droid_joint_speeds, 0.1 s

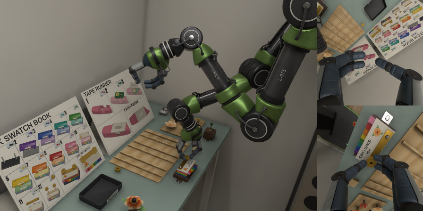R joints -45 24 48 6 -111 10, 379 96 880, 1 0 -100, 81 59 0, 14, tips 0 -16 145, 12 16 146, -12 16 146. L joints -3 1 133 -32 -80 -136, 536 261 1225, 42 3 -91, 64 70 32, 20, tips 0 19 129, 12 -18 131, -12 -18 131. Torso joints 829. Base. Camera 52 1158 1675, 37 -81 -46, -88 -46 9

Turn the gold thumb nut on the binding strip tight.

[0.23, -0.25, 0.38, 0.96, 0.45, 1.60, 1.00, 0.000, 0.000, 0.000, 0.000, 0.000, 0.000, 0.000, 0.000, 0.000, 0.00, 0.00, 0.00, 0.00, 0.00, 0.00, 0.84, 0.000, 0.000, 0.000, 0.000, 0.000, 0.000, 0.000, 0.000, 0.000, 0.000, 0.000, 0.000, 0.00]
